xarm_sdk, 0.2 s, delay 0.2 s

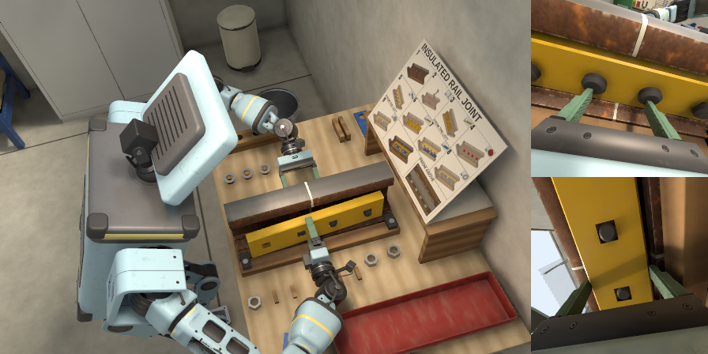R 479 -69 104, 1 100 -2, 0 -2 -100, 99. L 502 83 99, 1 -91 -42, -100 -2 1, 91. Base. Camera 332 -759 1316, 4 61 -79, 97 -22 -12
right.set_servo_cartesian([478.9, -69.2, 104.0, -91.3, 0.0, -0.7])
right.set_gripper_position(764)
left.set_servo_cartesian([501.5, 83.1, 98.5, 178.3, -64.9, -87.3])
left.set_gripper_position(701)
base.move(0.0, 0.0, 0.0)

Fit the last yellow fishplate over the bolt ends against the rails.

right.set_servo_cartesian([478.3, -62.8, 109.9, -90.7, -0.1, -3.3])
right.set_gripper_position(649)
left.set_servo_cartesian([500.1, 79.2, 98.9, 178.4, -65.0, -86.9])
base.move(-0.1, -0.1, 0.0)
